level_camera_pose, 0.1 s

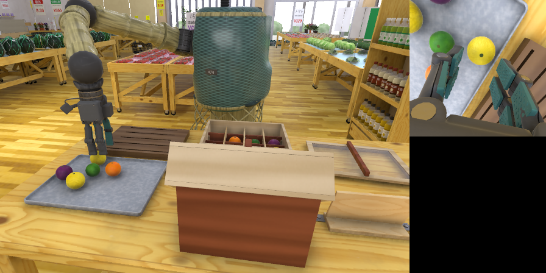R -317 349 691, 1 100 0, -2 0 100, 52. Base. Camera 423, 0 42 91, 100 0 0
R421587423501600500498500600052 B500500500

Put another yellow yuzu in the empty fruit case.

R421588423
